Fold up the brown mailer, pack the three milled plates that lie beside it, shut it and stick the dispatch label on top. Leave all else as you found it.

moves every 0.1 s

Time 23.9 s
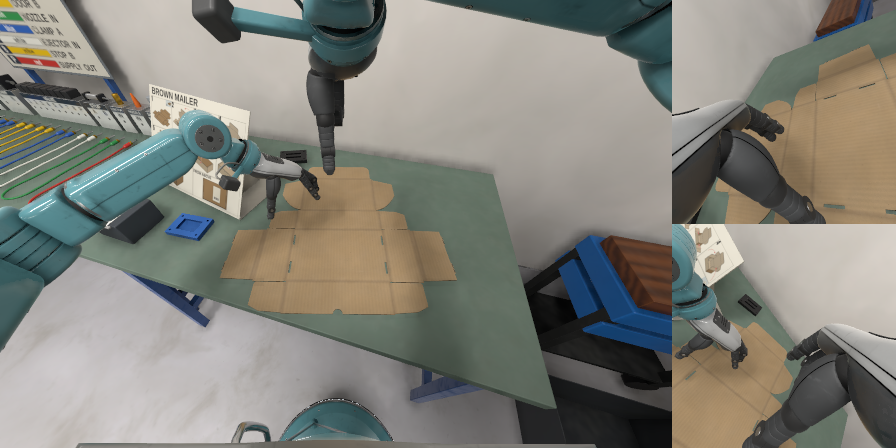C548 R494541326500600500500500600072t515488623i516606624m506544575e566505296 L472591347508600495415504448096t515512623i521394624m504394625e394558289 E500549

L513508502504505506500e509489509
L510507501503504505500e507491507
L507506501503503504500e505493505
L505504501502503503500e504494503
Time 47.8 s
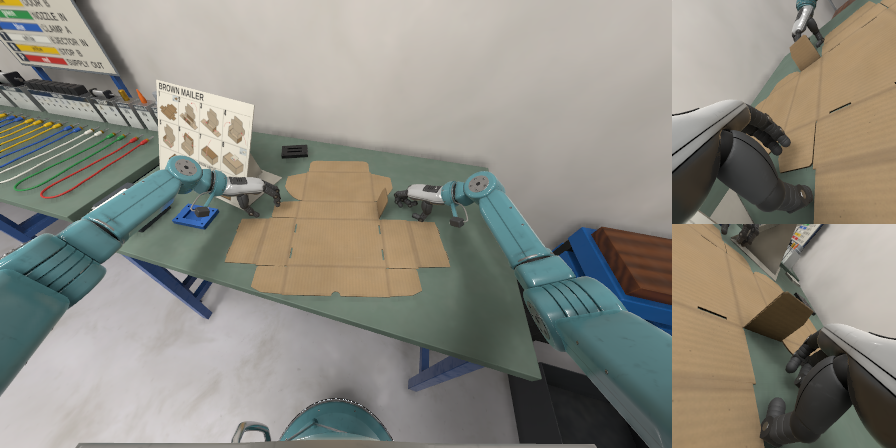C548 R550624371481597517426474562022t516521606i517573607m506544575e585586280 L444617369523596512414526455052t515487624i521420625m504420626e395568286 E500549

R500501478 L500500478
R500502478 L501501479
R500499479 L501498480
R499485486t501500501 L501486488500500500500
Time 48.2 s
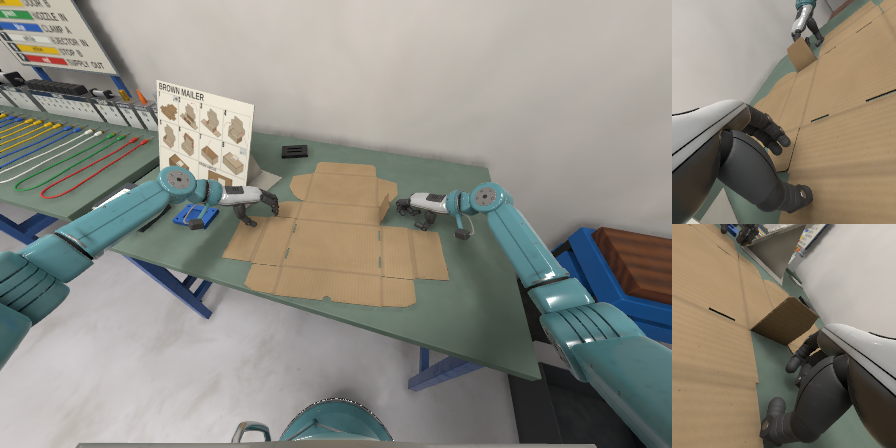C548 R550624362481597517426475562021t516522606i517573607m506544575e590590272 L444617360523597513414526455052t515487624i521420625m504420626e387568279 E500549

R496470492500500501500t501500501 L503475496
R486472484502499503500 L515476493498500503500
R474484471504498504500 L527484486497500506500
R468493463505498505500 L535491481496500507500e502487508
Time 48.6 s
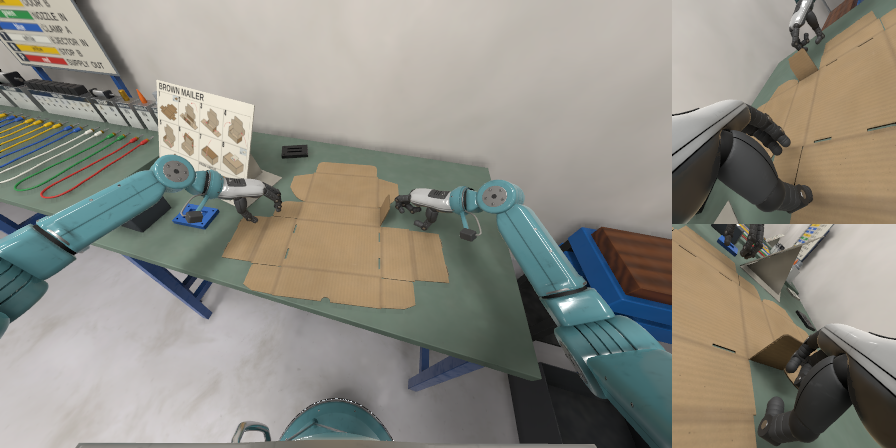C548 R544614355478596519426470561021t517521607i517573607m506544575e594591266 L450608356518598511413521455052t515487624i521420625m504420626e385564279 E500549

R466496461505498505500 L538497479496500507500
R466498461505497505500 L539499479496500508500
R466498461505497505500 L539499479496500508500
R466498461505498505500 L540499479495500507500
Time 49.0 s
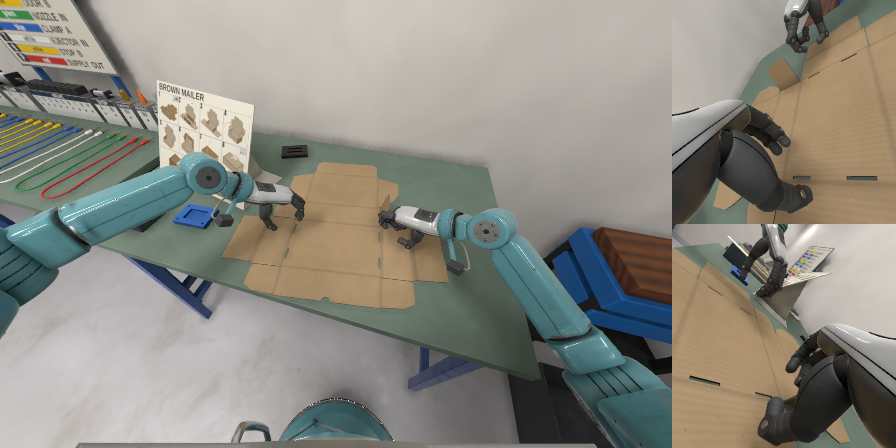C548 R529612338471592526427461555021t517521607i517573607m506544575e594598254 L465607347507600505412508454052t515487624i521420625m504420626e389560285 E500549

R465498460505498505500 L537500480496500507500
R465498460506498505500 L523500487498500505500
R466497461506498505500
R465498462505497505500
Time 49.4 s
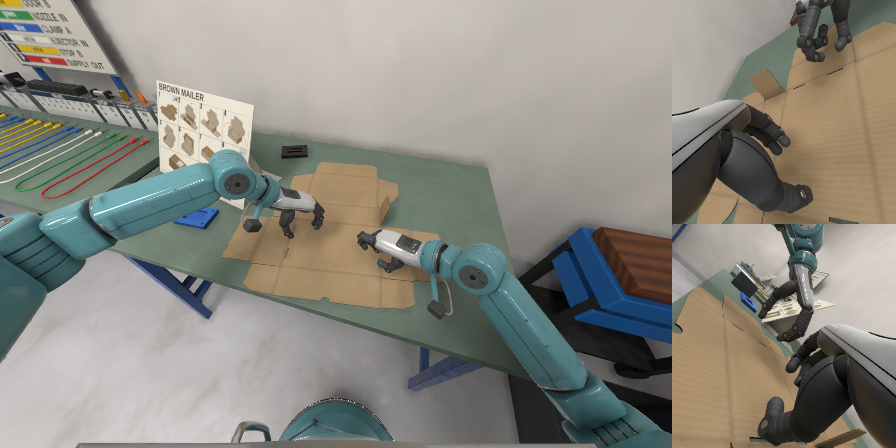C548 R514611322464587533429451550021t517521607i517573607m506544575e590605241 L475607341500600501412500453052t515487624i521420625m504420626e395560289 E500549

R463499463504497505500e478514471
R461501466504498504500
R459503470503499503500 L500500500
R456505475502499502500
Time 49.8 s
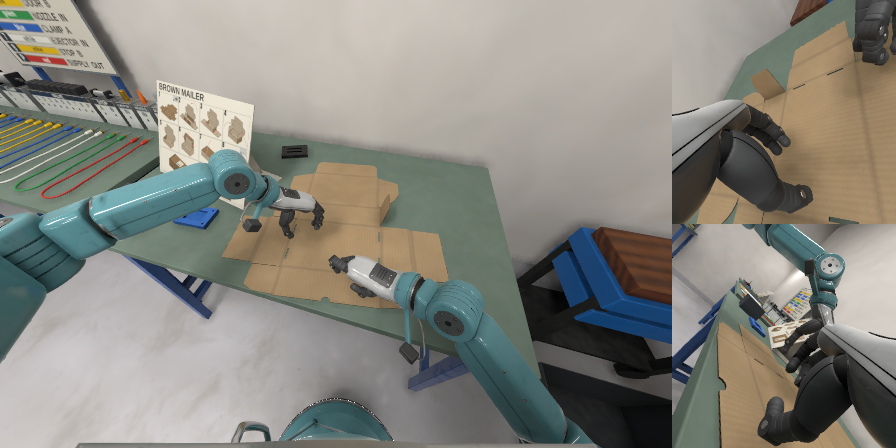C548 R498611307458583537430444545021t517521607i517573607m506544575e579610229 L475607341500600501412501453052t515487624i521420625m504420626e395560289 E500549

R453506480
R451508483e465507493
R451509484e472504501
R452509485e470503498
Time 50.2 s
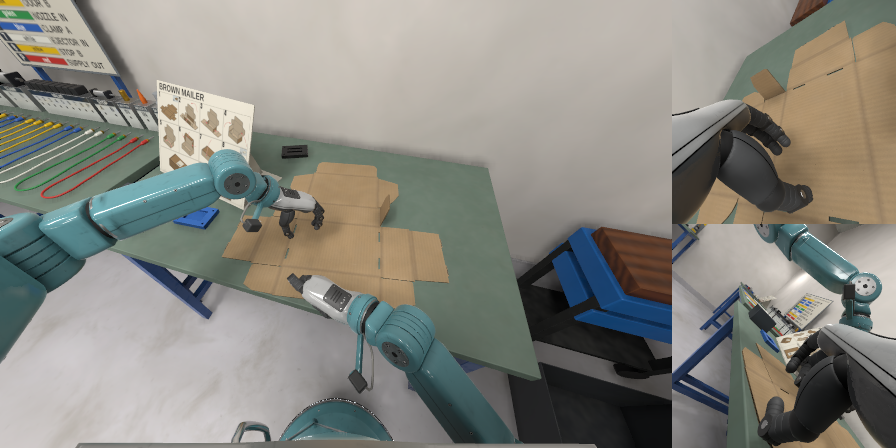C548 R477614300457582537430443544021t517521607i517573607m506544575e564613226 L475607341500600501412501453052t515487624i521420625m504420626e395560289 E500549

R455508486
R471505490
R489502496
hold
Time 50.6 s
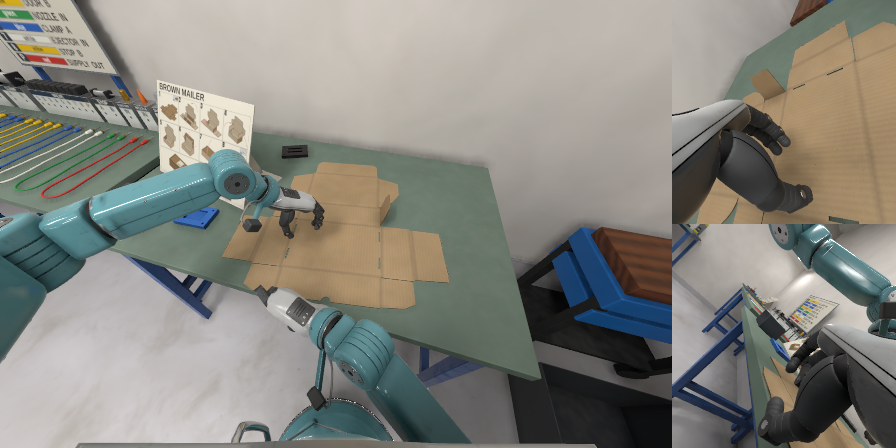C548 R464617296457582537430443544021t517521607i517573607m506544575e554614223 L475607341500600501412501453052t515487624i521420625m504420626e395560289 E500549

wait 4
R501500500
hold
R501500500
hold
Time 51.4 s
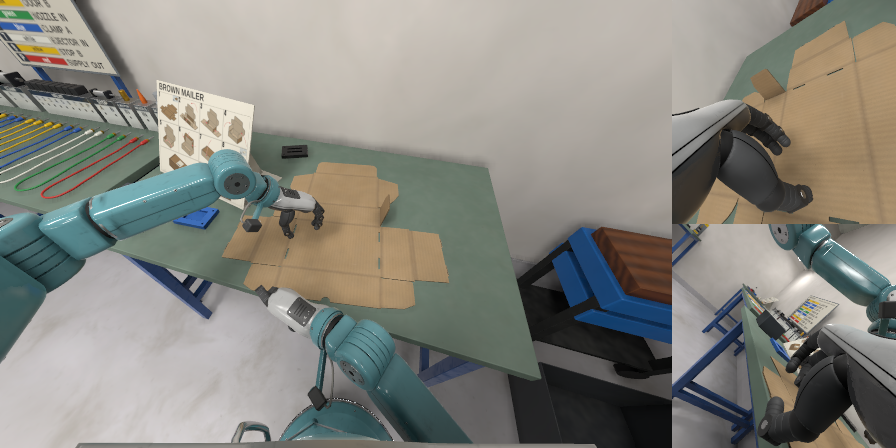C548 R465617296457582537430443544021t517521607i517573607m506544575e554614223 L475607341500600501412501453052t515487624i521420625m504420626e395560289 E500549

hold
hold
L487501515501500497500
L473502531503499494500
L466503538504498492500
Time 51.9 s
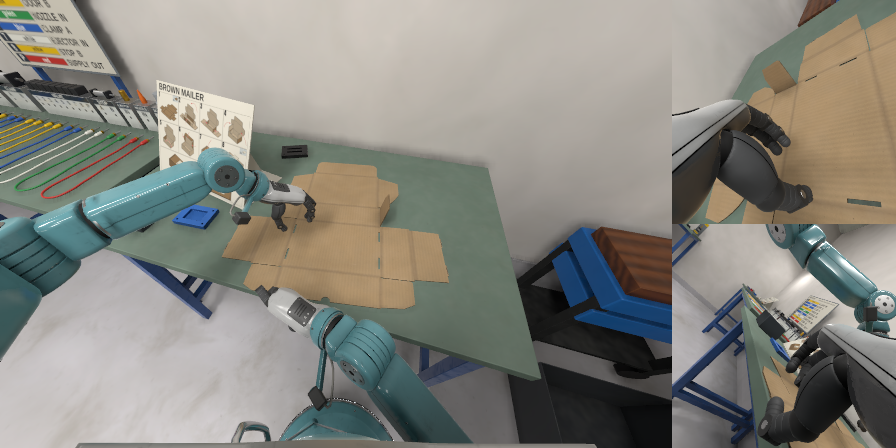C548 R465617296457582537430443544021t517521607i517573607m506544575e554614223 L468608349506600504412507453052t515487624i521420625m504420626e393561288 E500549

L466503538504498492500
L467502538504499493500
L468502538505499493500
L468503538505498493500
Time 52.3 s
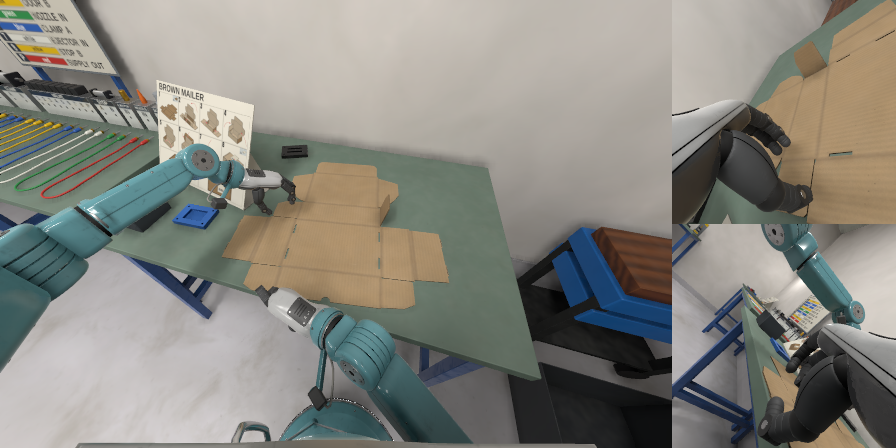C548 R465617296457582537430443544021t517521607i517573607m506544575e554614223 L455608366517598510415520452052t515487624i521420625m504420626e394563287 E500549

L469506536504498493500
L479513527503499496500
L490520516502499498500
L496520507
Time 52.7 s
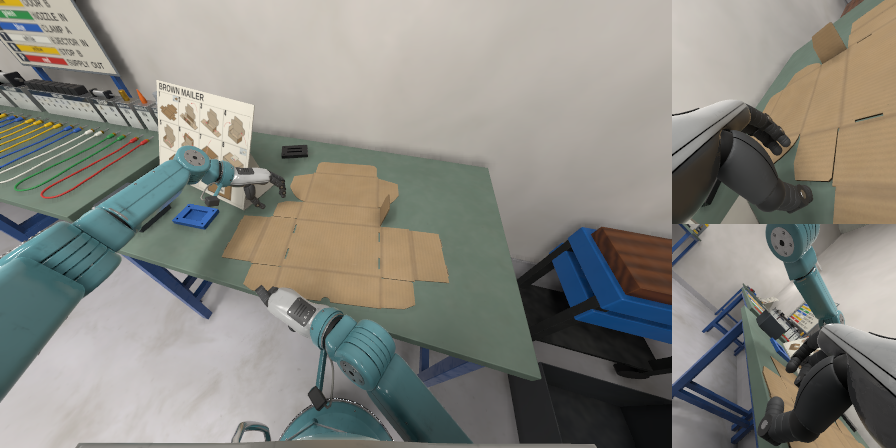C548 R465617296457582537430443544021t517521607i517573607m506544575e554614223 L447614376523596513417527451052t515487624i521420625m504420626e402566291 E500549

L498515501
L499508496e495501497
L499503491
L498500486
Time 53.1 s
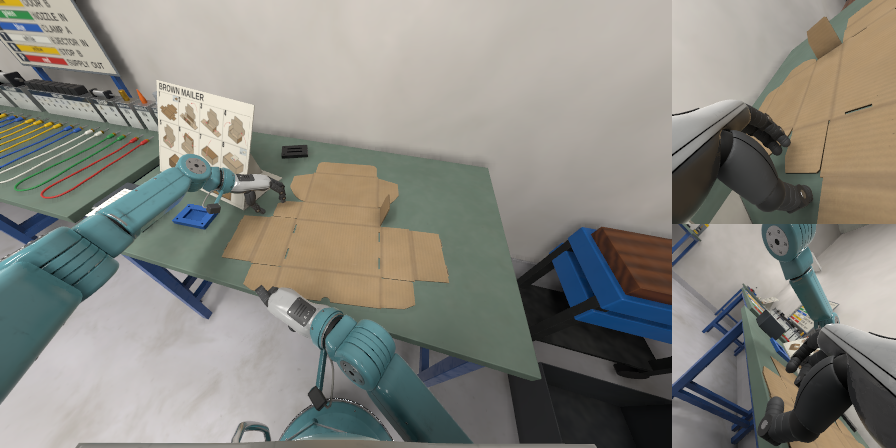C548 R465617296457582537430443544021t517521607i517573607m506544575e554614223 L447617373523596514417526451052t515487624i521420625m504420626e401568289 E500549

L497500481
L497500479
L497500479
L498500480
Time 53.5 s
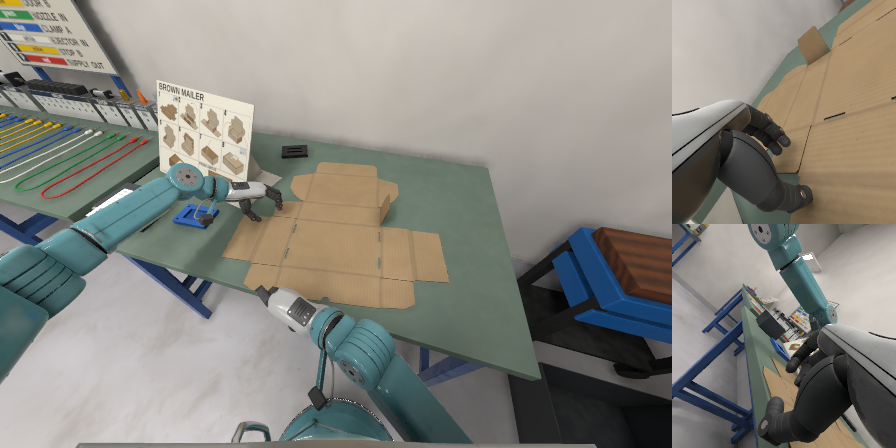C548 R465617296457582537430443544021t517521607i517573607m506544575e554614223 L446617365522596514417526451052t515487624i521420625m504420626e392569283 E500549

L498498481
R499500501 L501483489
L506470495499501501500
R499500502 L521474489497502505500
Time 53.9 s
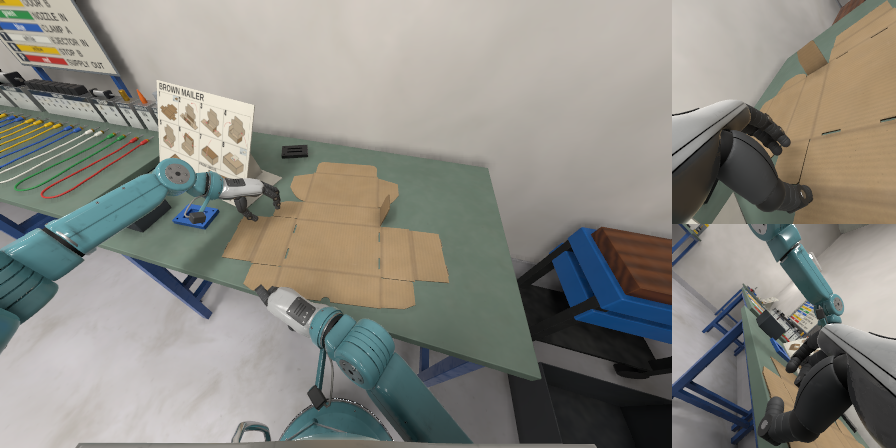C548 R465617296457582537430443544021t517521607i517573607m506544575e554614223 L447609360521597513416525451052t515487624i521420625m504420626e386566279 E500549

R499501502500501500500 L537487479495502508500e501484509
R499501502 L545495473495502510500
R499500501 L546497472495503510500
R498500502 L546498472494503510500
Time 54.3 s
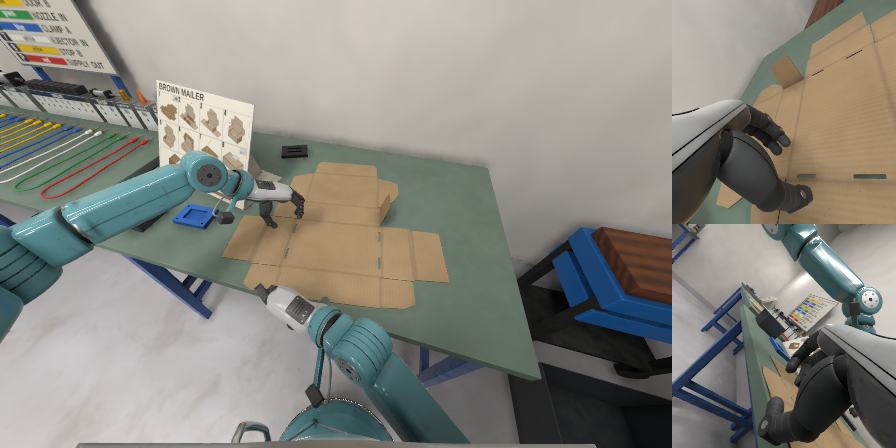C548 R464617297457582538431443545021t517521607i517573607m506544575e553614223 L466607348507600505412509453052t515487624i521420625m504420626e389561284 E500549

L543499474494502509500
L527500483
L510500493499500502500
hold
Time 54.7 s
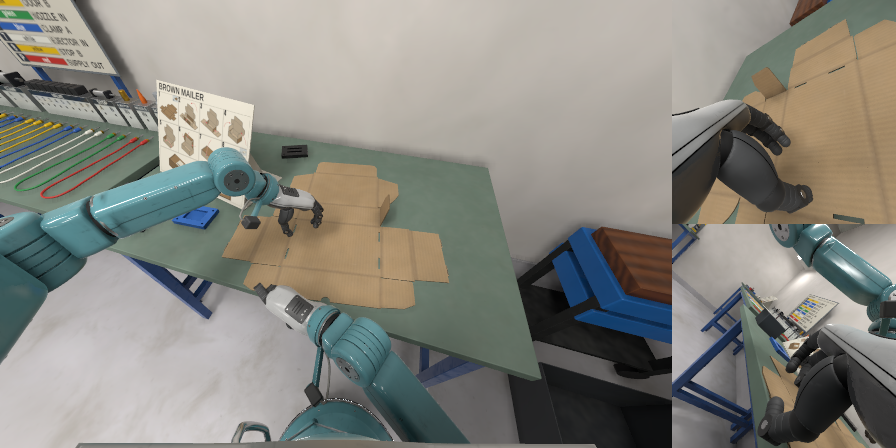C548 R464617297457582538431443545021t517521607i517573607m506544575e552614224 L475607342500600501411500454052t515487624i521420625m504420626e395560289 E500549

hold
hold
L487502516501500496500
L473504532503499493500
L466506539503498492500
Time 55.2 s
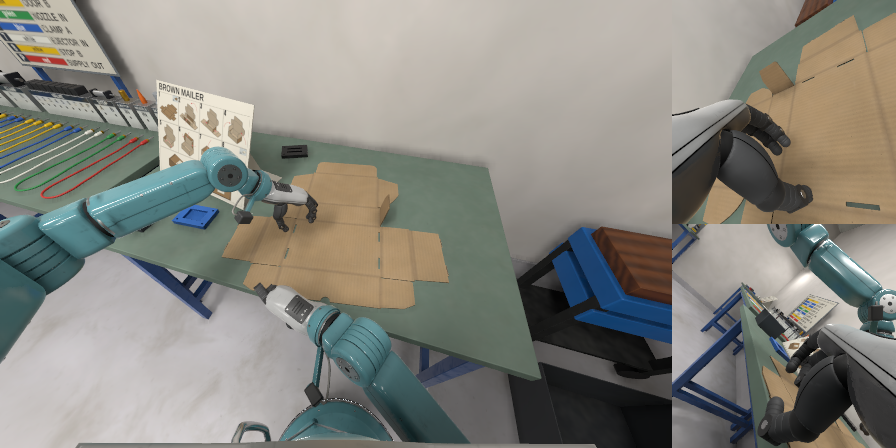C548 R464617297457582538431443545021t517521607i517573607m506544575e552614224 L470608349505600503412506454052t515487624i521420625m504420626e394561288 E500549

L467506538504498493500
L468505538504498493500
L468506538504498493500
L469507538504498493500
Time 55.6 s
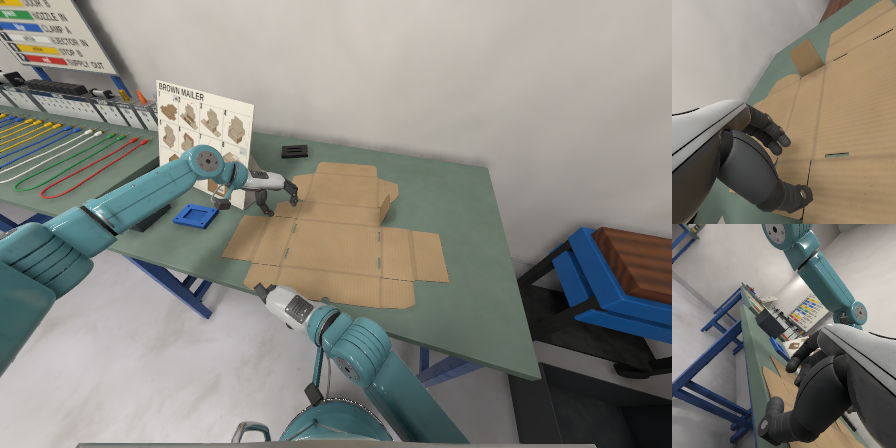C548 R464617297457582538431443545021t517521607i517573607m506544575e552614224 L456610365516598508414518452052t515487624i521420625m504420626e396564288 E500549

L470508536504498493500
L479514526503499495500
L489521515502499498500
L496520505
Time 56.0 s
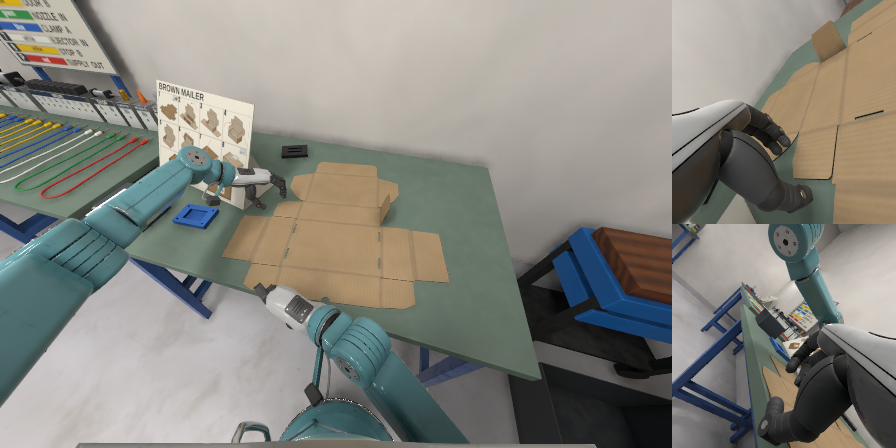C548 R464617297457582538431443545021t517521607i517573607m506544575e552614224 L448616377523596512417526451052t515487624i521420625m504420626e405567292 E500549

L498515499
L498508492
L498503486e480503488
L498502482
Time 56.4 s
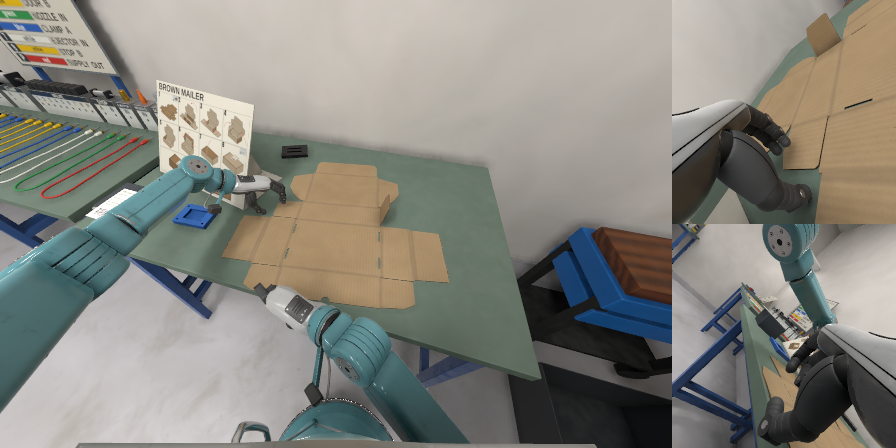C548 R464617297457582538431443545021t517521607i517573607m506544575e552614224 L447619374523596513417526451051t515485624i521420625m504420626e402569290 E500549

L498502481
L498502482
L497502482t501503501
L497502482
